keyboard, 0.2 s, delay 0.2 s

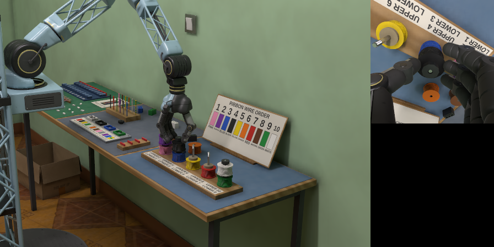R -24 702 2012, 0 100 0, -88 0 48, 37, tips 0 -32 176, 30 25 178, 0 29 178, -30 27 178. Base. Camera 821, 0 31 95, 100 -1 0

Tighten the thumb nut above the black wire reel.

> d3 r1 w3 q21 thumb 0 1 0
